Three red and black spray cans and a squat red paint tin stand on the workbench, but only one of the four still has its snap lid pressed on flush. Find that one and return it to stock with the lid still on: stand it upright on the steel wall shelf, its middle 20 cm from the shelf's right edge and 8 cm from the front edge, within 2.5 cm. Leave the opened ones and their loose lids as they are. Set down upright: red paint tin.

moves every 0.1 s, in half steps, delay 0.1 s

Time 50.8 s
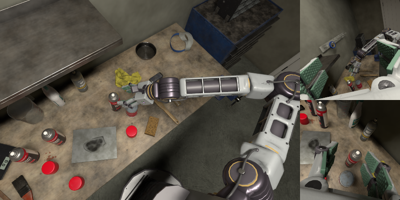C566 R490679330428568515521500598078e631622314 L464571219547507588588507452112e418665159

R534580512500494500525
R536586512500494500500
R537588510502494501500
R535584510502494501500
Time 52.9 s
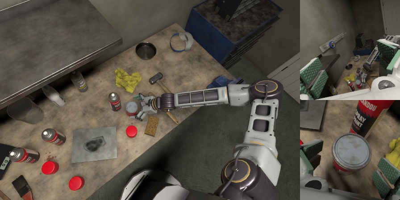C566 R498735337427568509513500599111e623641317 L464571219547507588588507452112e418665159

R479518499
R485512499
R492504499
hold
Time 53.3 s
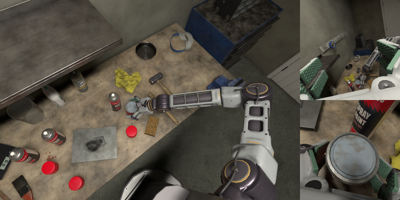C566 R494738338427568509513500599094e620646317 L464571219547507588588507452112e418665159

hold
R503496497500500500466
hold
hold
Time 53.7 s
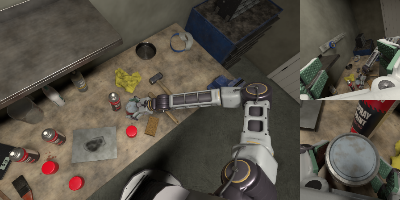C566 R494738338427568509513500599086e620646317 L464571219547507588588507452112e418665159

hold
hold
hold
hold
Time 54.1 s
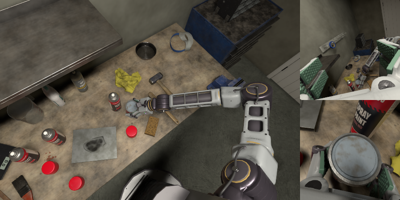C566 R494738338427568509513501599069e620646317 L464571219547507588588507452112e418665159

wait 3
R501498498
hold
hold
R501476496
R504450495
R503420491
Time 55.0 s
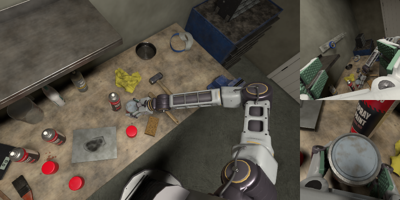C566 R494736338427568509513501599069e622643317 L464571219547507588588507452112e418665159

R503400484
R497390478
R494390475
R488388473500500500500
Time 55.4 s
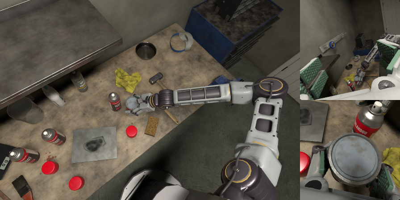C566 R495715335427568509513500599069e627631316 L465571219547507588588507452112e418665159

R484388471500502500500
R482386473
R482390473
R479390469499502502500
